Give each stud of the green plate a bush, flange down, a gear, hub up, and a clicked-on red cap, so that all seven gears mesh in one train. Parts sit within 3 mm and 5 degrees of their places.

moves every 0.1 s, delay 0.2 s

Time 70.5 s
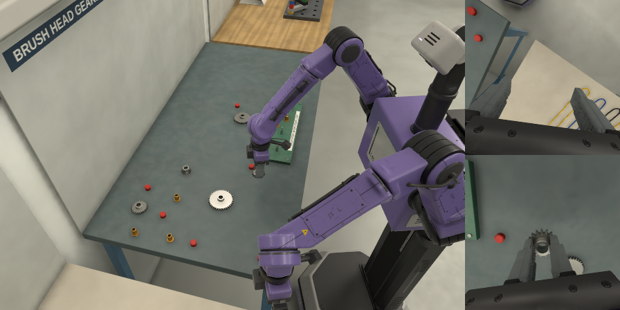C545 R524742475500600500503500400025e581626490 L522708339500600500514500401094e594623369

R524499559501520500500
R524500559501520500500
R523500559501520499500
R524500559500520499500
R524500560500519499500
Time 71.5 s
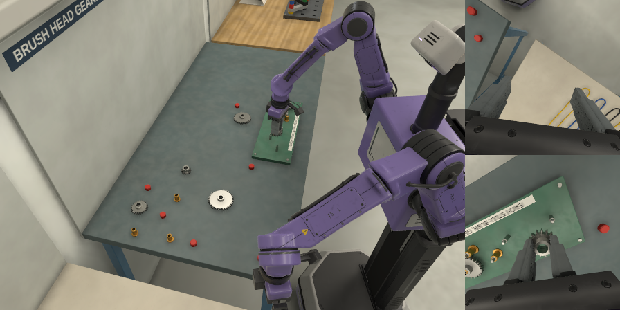C545 R545740529500600499445499417025e594619511 L522708339500600500514500401094e594623369

R523500560501520500500
R523501559501519500500
R523506557501519500500
R521511553501517499500
R515517539501513499500
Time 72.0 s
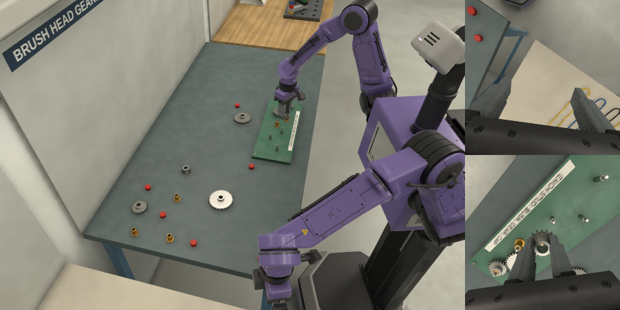C545 R556741555500600499422499437025e597621522 L522708339500600500514500401094e594623369

R509519524501507500500
R504515510501503500500
hold
hold
hold
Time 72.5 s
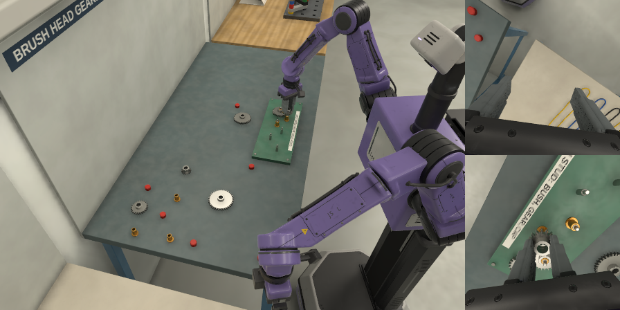C545 R560748566500600500415500447025e594626529 L522708340500600500514500401094e594623369

hold
R500500500
R500502500
R500504499
R500506499
R500506500
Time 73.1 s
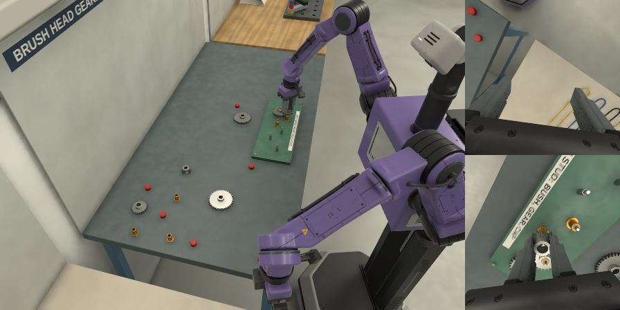C545 R560748566500600500415500447025e594626529 L522708339500600500514500401094e594623369

R500506500
R500506500
R501506500
R501506500
R500506500
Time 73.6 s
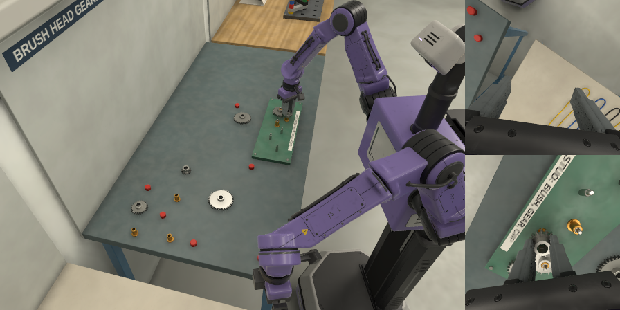C545 R560751566500600500415500447025e592628531 L522708339500600500514500401094e594623369

R500507500
R500507500
R500506500
R500506500
R500506500
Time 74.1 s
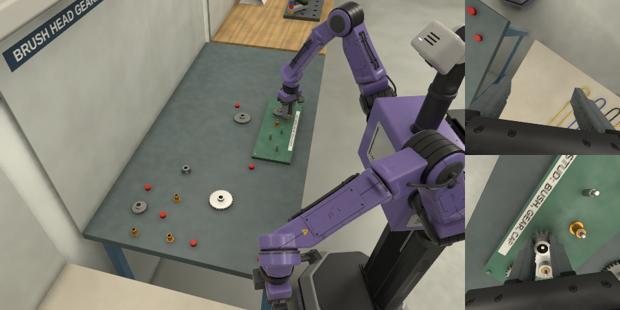C545 R560755566500600500415500447025e591629532 L522708339500600500514500401094e594623369

R500506500
R500505500
hold
hold
R500501500500500500519
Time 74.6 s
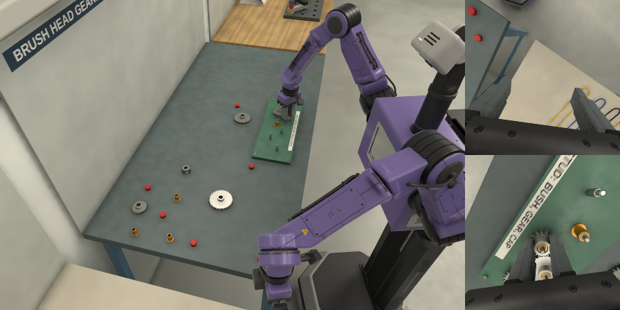C545 R560757566500600500415500447025e590631534 L522708339500600500514500401094e594623369

hold
hold
hold
hold
R500493499
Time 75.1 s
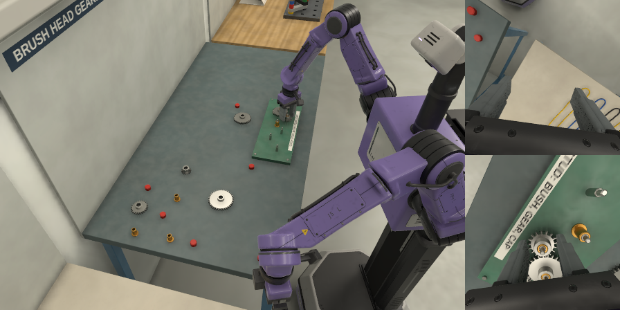C545 R560758566500600500415500447044e590631534 L522708339500600500514500401094e594623369

R500483500
R491473501
R478468503
R461473506
R449483508
R442493509
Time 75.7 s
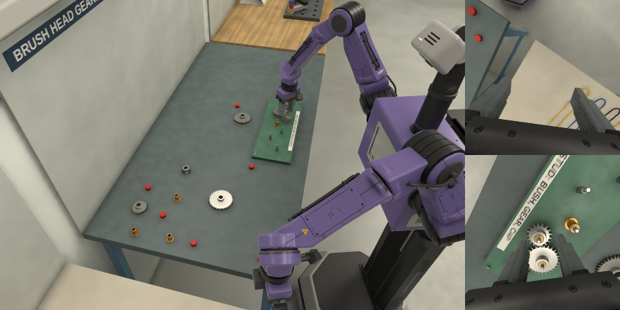C545 R555748566500600500415500447044e591627529 L522708339500600500514500401094e594623369

R440498509
R440502509
R441504509
R444510509
R448517508
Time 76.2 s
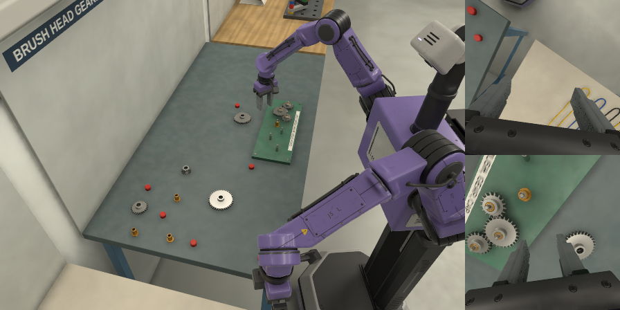C545 R532745570501600500415501447044e580635529 L522708339500600500514500401094e594623369

R461523507
R476524504
R490518502
hold
hold
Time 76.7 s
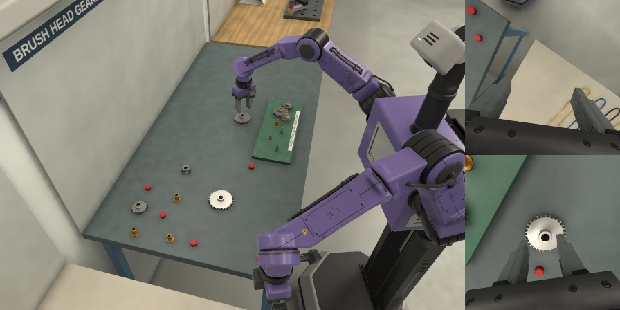C545 R510754573501600500415501447044e567653532 L521708339500600500514500401094e594623369

hold
hold
R500508501
R500515501
R500520500
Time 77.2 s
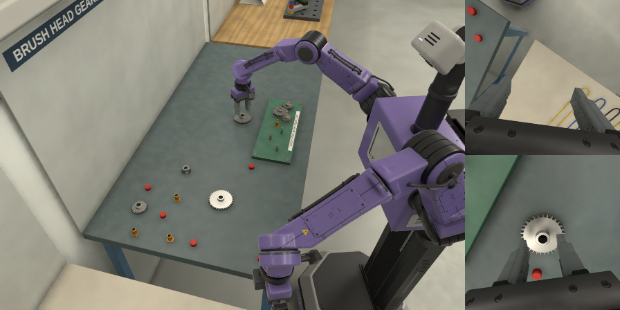C545 R510755573500600500415500447044e567654533 L522708339500600500514500401094e594623369

R499519500
R500513500
hold
hold
R501499500500500500460
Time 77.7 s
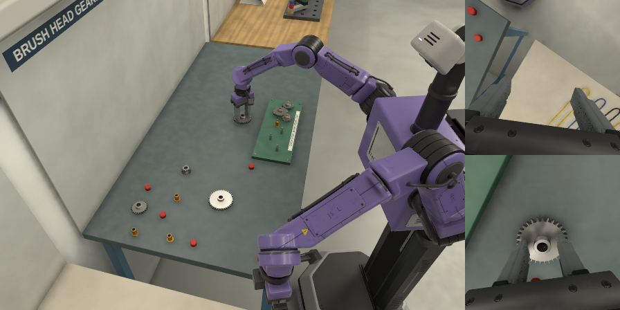C545 R510762573500600500415500447044e565658533 L522708339500600500514500401094e594623369

R500500500500500500460
R500500500500500500465
hold
R500498500
R500490500
R502478499500499500500
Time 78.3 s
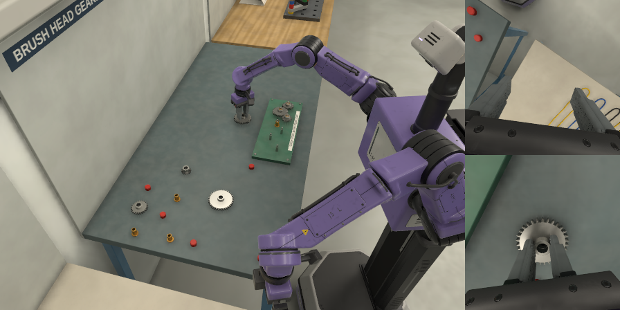C545 R510763573500600500415500447025e565658534 L522708339500600500514500401094e594623369

R508464496500494500500
R515455492500488500500
R522458490500483500500
R525466488500481500500
R526477488500480500500
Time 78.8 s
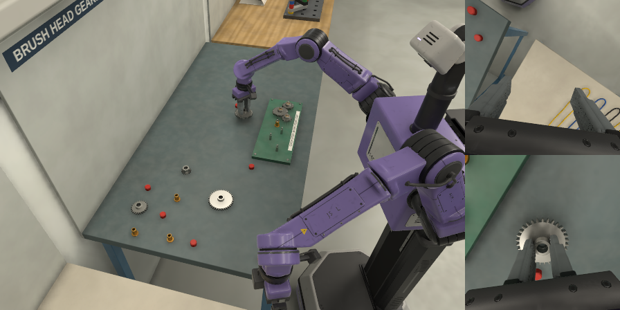C545 R513750572500600500421500439025e572646532 L521708339500600500514500401094e594623369

R525483489500479500500
R526488489500479499500
R526491488500479499500
R526495488500480499500
R526497488500480500500
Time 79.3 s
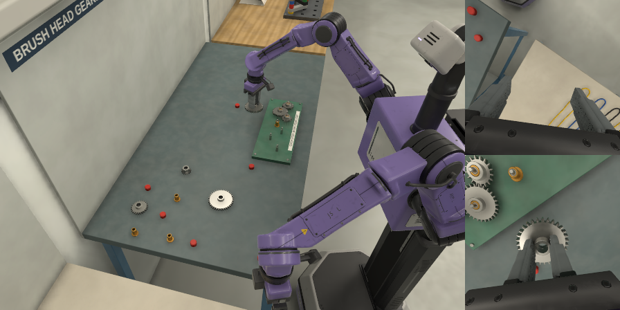C545 R525741567500600500444500417025e582634531 L522708339500600500514500401094e594623369

R526499488500480500500
R526499488500480500500
R526500488500480499500
R525502488500480499500e521492507
R525506488500479500500e519494508
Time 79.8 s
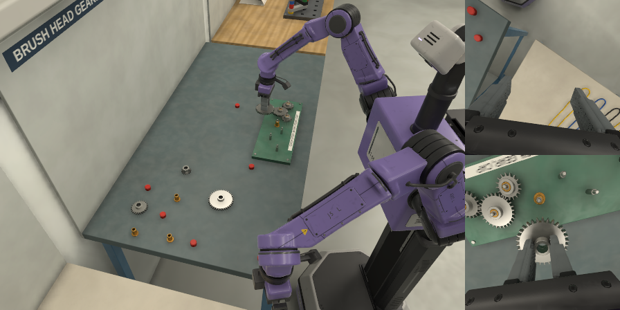C545 R537741561500600500473500404025e592628532 L522708339500600500514500401094e594623369

R524510489500480500500e513495504
R520514492500485500500e502498499
R514516494500490499500e495502499
R507512497e495504501
R503506498500498500500e497503501
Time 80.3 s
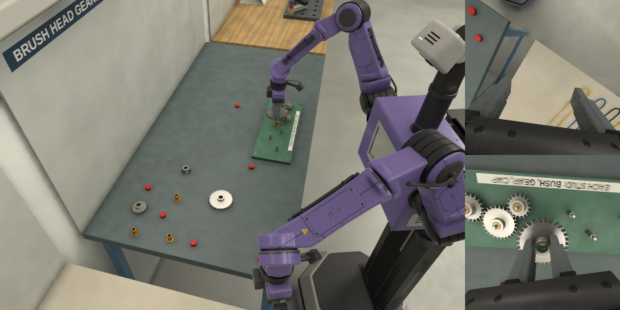C545 R547745557500600500502500400025e596627533 L522708339500600500514500401094e594622369

hold
R501498500
hold
hold
hold
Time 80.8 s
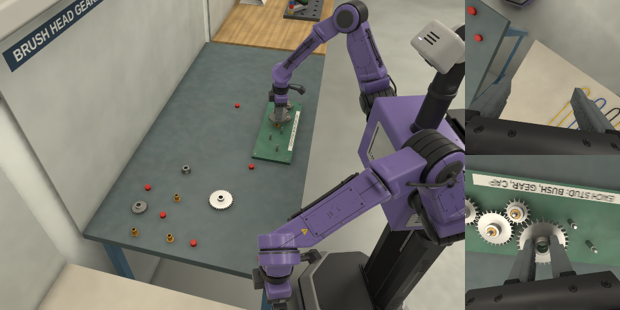C545 R548748556500600500505500400025e596627534 L522708339500600500514500401094e594622369

R500500499
R500502499
R500505499
R500505499
R500505500
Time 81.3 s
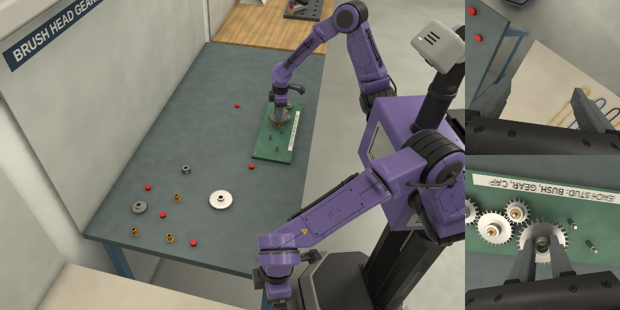C545 R548749556500600500505500400025e595628534 L522708339500600500514500401094e594622369

R500505500
R501506500
R501506499
R500505499
R500505499
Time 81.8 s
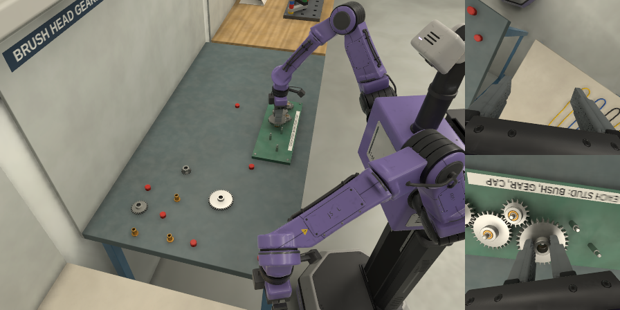C545 R548752556500600500505500400025e593629535 L522708339500600500514500401094e594622369

R500505500
R500505500
R500505500
R500505500
R500505499
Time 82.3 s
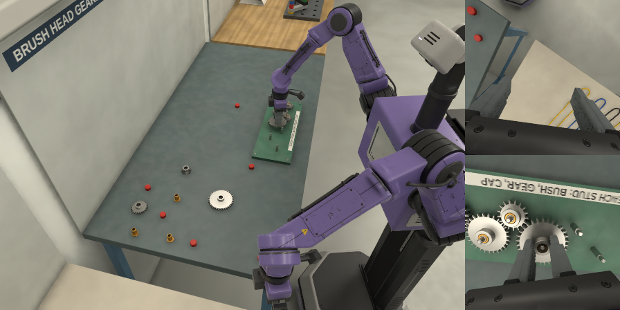C545 R548755556500600500505500400025e591631536 L522708339500600500514500401094e594622369

R500505499
hold
R501501500
hold
hold
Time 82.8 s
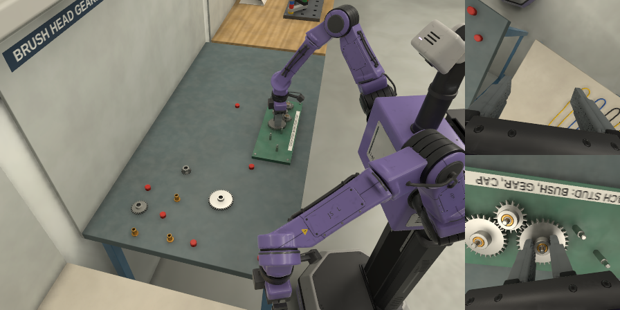C545 R548757556500600500505500400025e590632536 L522708339500600500514500401094e594622369

R500501500500500500515
hold
hold
hold
R501495500
R501486500
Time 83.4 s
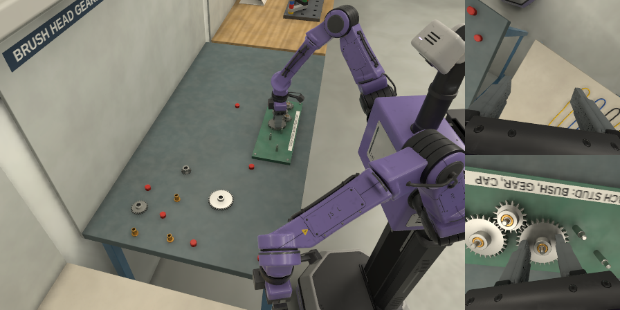C545 R548758556500600500505500400040e590632536 L522708339500600500514500401094e594622369

R496476504
R487470511
R476471522
R466479531500500501500
R459489537
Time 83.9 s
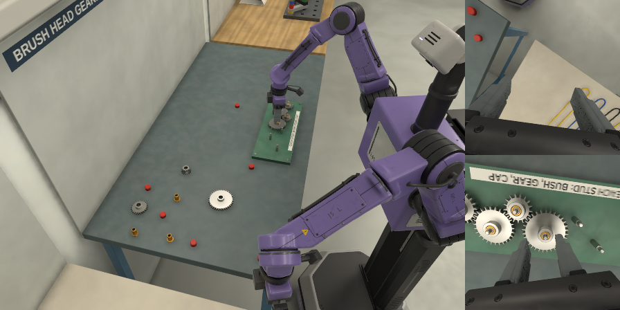C545 R544748560499600500505500400040e594629535 L522708339500600500514500401094e594622369

R457496540499500502500
R456499541
R457500541500500502500
R457502540501500502500
R457505539
